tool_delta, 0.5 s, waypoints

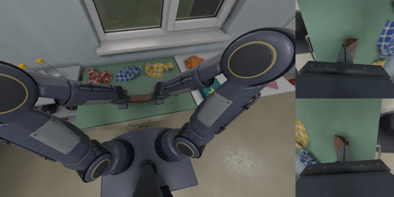R 63 594 344, -4 94 35, 10 35 -93, 2. L -147 587 311, -4 94 35, -10 -35 93, 2. Base. Head -10 60. Camera 1432, 0 87 50, 100 0 0

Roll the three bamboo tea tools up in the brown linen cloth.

R500518517511500500501 L501480520490500500501 B500500500
